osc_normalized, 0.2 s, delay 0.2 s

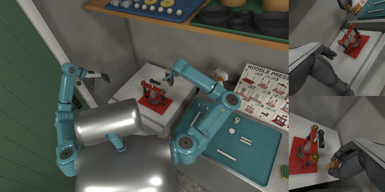R 530 -250 233, -2 -1 -100, 98 21 -2, 16, tips 16 30 124, 24 62 126, 6 61 125. L 552 198 271, 0 0 -100, -50 86 0, 96, tips 15 12 123, 21 -106 124, 4 -106 125. Base. Camera -199 -162 986, 65 8 -76, -5 -99 -15

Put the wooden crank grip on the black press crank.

[0.101, 0.154, 0.018, -0.013, 0.004, -0.062, 0.98, 0.000, 0.000, 0.000, 0.000, 0.000, 0.000, 0.000, 0.000, 0.000, 0.000, 0.000, 0.000, 0.000, 0.000, 0.000, -1.00, 0.000, 0.000, 0.000, 0.000, 0.000, 0.000, 0.000, 0.000, 0.000, 0.000, 0.000, 0.000]
